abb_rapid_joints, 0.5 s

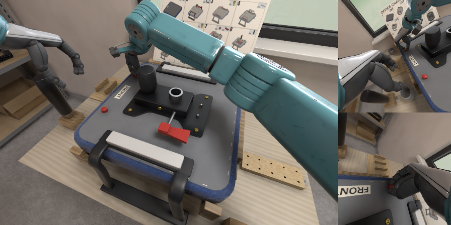R joints 98 -1 -69 57 52 -73 33, 682 43 230, 1 0 -100, 93 36 1, 9, tips 15 35 124, 24 59 125, 6 59 125. L joints 98 53 -59 104 85 -79 31, 558 201 317, -8 -18 -98, -92 39 1, 47, tips 15 -16 124, 23 -78 125, 6 -78 125. Torso joints 190. Base. Camera 197 -11 540, 66 -9 -75, -14 -99 0
T_ROB_R: MoveAbsJ [97.5,-0.6,-68.5,56.6,51.9,-72.7,33.4], vmax, fine, tool0;
T_ROB_R: g_MoveTo 8.6;
T_ROB_R: Set_thumb [14.9,35.5,123.8];
T_ROB_R: Set_index [23.7,59.5,125.2];
T_ROB_R: Set_middle [6.3,58.7,124.9];
T_ROB_L: MoveAbsJ [97.6,52.9,-58.6,104.4,84.7,-79.3,31.2], vmax, fine, tool0;
T_ROB_L: g_MoveTo 46.8;
T_ROB_L: Set_thumb [14.9,-16.0,124.0];
T_ROB_L: Set_index [23.4,-77.6,125.3];
T_ROB_L: Set_middle [6.3,-78.1,125.2];
Set_torso [189.7];
Set_base [0.0,0.0,0.0];

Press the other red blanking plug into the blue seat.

T_ROB_R: MoveAbsJ [97.5,-0.9,-68.4,56.1,52.0,-73.0,33.1], vmax, fine, tool0;
T_ROB_R: g_MoveTo 19.7;
T_ROB_R: Set_thumb [14.6,28.6,123.9];
T_ROB_R: Set_index [23.6,66.8,125.3];
T_ROB_R: Set_middle [6.2,65.4,125.1];
T_ROB_L: MoveAbsJ [99.2,53.1,-58.0,88.3,82.8,-80.9,13.9], vmax, fine, tool0;
T_ROB_L: g_MoveTo 68.6;
T_ROB_L: Set_thumb [15.0,-4.9,123.9];
T_ROB_L: Set_index [23.4,-88.6,125.3];
T_ROB_L: Set_middle [6.0,-89.1,125.4];
Set_base [-0.2,-0.1,0.0];
